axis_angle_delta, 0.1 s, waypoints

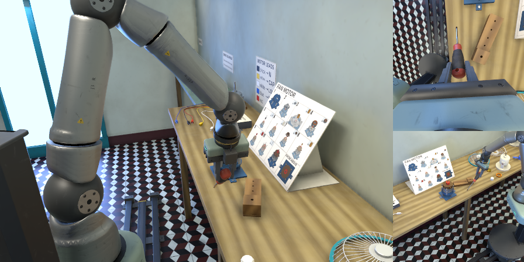R 339 -258 152, 23 13 -96, 47 -88 0, 31. Base. Camera -439 -409 610, 89 25 -38, 25 -97 -7

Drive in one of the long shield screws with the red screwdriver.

position: 0.4 0.2 1.2; rotation: -0.48 0.85 0.22 9.2; gripper: 2.1
base: 0.0 0.0 0.0
